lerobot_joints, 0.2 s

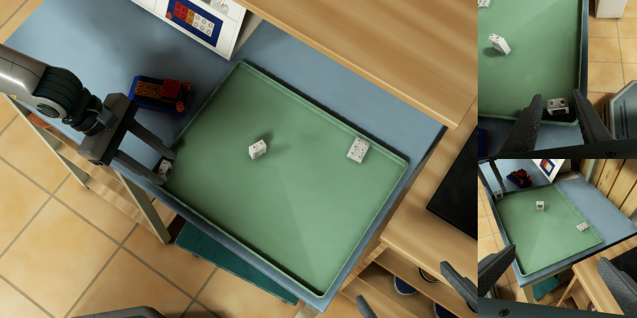R joints 27 66 4 119 -76 83 -20, 529 -355 244, 41 64 -65, 84 -54 0, 128. L joints 103 54 -124 127 -92 26 -9, 507 124 49, 15 -64 -76, -97 -24 1, 45. Torso joints 666. Camera 293 -239 1140, 27 22 -94, 59 -81 -2
{"right_j1.pos": 27.5, "right_j2.pos": 66.0, "right_j3.pos": 4.3, "right_j4.pos": 118.5, "right_j5.pos": -75.7, "right_j6.pos": 82.7, "right_j7.pos": -19.7, "right_grip.pos": 100, "left_j1.pos": 102.6, "left_j2.pos": 54.4, "left_j3.pos": -123.7, "left_j4.pos": 127.0, "left_j5.pos": -92.2, "left_j6.pos": 26.2, "left_j7.pos": -8.7, "left_grip.pos": 35, "t1.pos": 665.6}

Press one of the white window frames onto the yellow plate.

{"right_j1.pos": 27.4, "right_j2.pos": 66.0, "right_j3.pos": 4.4, "right_j4.pos": 118.6, "right_j5.pos": -75.7, "right_j6.pos": 82.7, "right_j7.pos": -19.7, "right_grip.pos": 100, "left_j1.pos": 101.2, "left_j2.pos": 54.1, "left_j3.pos": -123.9, "left_j4.pos": 126.2, "left_j5.pos": -93.0, "left_j6.pos": 25.5, "left_j7.pos": -9.3, "left_grip.pos": 35, "t1.pos": 665.7}
